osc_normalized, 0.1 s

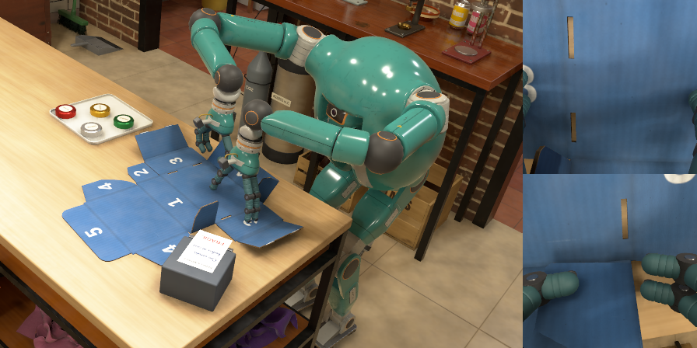R 523 -108 822, 8 -1 -100, 0 -100 1, 46, tips 0 -32 128, 12 31 130, -12 31 131. L 593 69 817, 17 1 -99, 1 -100 -1, 126, tips 0 76 145, 12 -74 146, -12 -76 146. Base. Camera 1459 979 1716, -61 -58 -54, -75 64 15

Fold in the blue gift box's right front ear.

[0.002, 0.002, 0.004, 0.000, 0.000, 0.000, 0.26, 0.000, 0.000, 0.000, 0.000, 0.000, 0.000, 0.000, 0.000, 0.000, 0.000, 0.000, 0.000, 0.000, 0.000, 0.000, -0.88, 0.000, 0.000, 0.000, 0.000, 0.000, 0.000, 0.000, 0.007, 0.003, 0.000, 0.000, 0.000]
